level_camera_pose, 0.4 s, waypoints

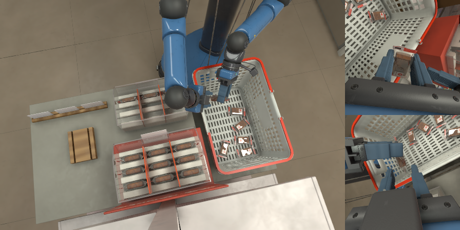R 136 883 308, 56 79 25, -13 38 -92, 36. L 204 917 325, -14 67 -73, -51 -68 -52, 35. Base. Camera 1210, 0 96 27, 100 0 0
R534721327556579525487538408036 L551729331486567427449432448035 B500500500

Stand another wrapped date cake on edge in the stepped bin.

R538726328558577527490540409036 L551729331486567427449432448034
